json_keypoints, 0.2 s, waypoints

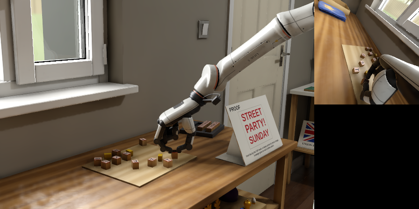R 639 41 784, -1 0 -100, 88 48 0, 4, tips 24 48 154, 26 83 157, 9 63 89, -14 60 80, -31 59 73. Base. Camera 179 1162 1218, 42 -88 -21, -90 -43 1
{"arm": {"points": [640.1, 40.7, 904.0, 629.1, 35.6, 784.0, 649.8, 46.9, 784.0], "thumb": [24.3, 48.3, 154.5], "index": [25.8, 83.2, 156.8], "middle": [9.3, 63.2, 89.0], "ring": [-14.2, 59.7, 80.2], "little": [-31.2, 59.4, 72.7]}, "base": [0.0, 0.0, 0.000]}

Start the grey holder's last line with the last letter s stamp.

{"arm": {"points": [641.4, 23.3, 904.5, 631.3, 19.6, 784.5, 650.2, 26.1, 784.4], "thumb": [25.6, 60.6, 149.0], "index": [27.7, 71.8, 151.2], "middle": [9.3, 63.7, 88.6], "ring": [-14.3, 60.9, 79.6], "little": [-30.8, 59.6, 72.3]}, "base": [0.0, -0.1, 0.000]}
